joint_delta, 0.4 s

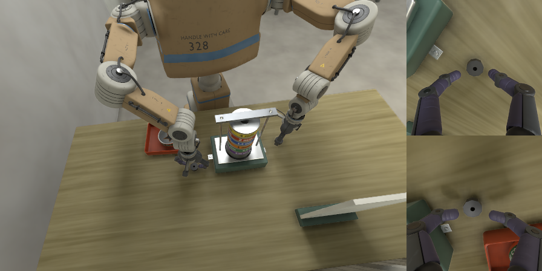R joints 96 15 -126 83 -56 8 -85, 428 -201 30, 0 0 -100, -45 -89 0, 47, tips 0 -32 130, 0 31 130. L joints 98 18 -123 87 -59 7 105, 420 205 47, -1 0 -100, -58 81 0, 48, tips 0 33 146, 0 -31 147. Torso joints 465. Base. Camera 720 -190 774, -49 8 -87, 27 96 -6

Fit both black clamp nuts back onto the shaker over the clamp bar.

R472485491466516495489501t500500500i500501500 L481489478483528493498499t500500500i500500500 T502 B500500500
